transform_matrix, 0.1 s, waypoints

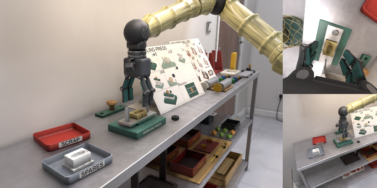R 665 -97 109, 0 1 -100, 93 -37 -1, 76. Camera 420 768 373, 25 -93 -26, -97 -26 -1
matrix: 0.369 0.929 -0.005 0.665 0.929 -0.369 0.006 -0.097 0.004 -0.007 -1.000 0.109; gripper: 0.076

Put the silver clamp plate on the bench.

matrix: 0.375 0.927 -0.007 0.665 0.927 -0.375 0.002 -0.097 0.000 -0.007 -1.000 0.099; gripper: 0.070
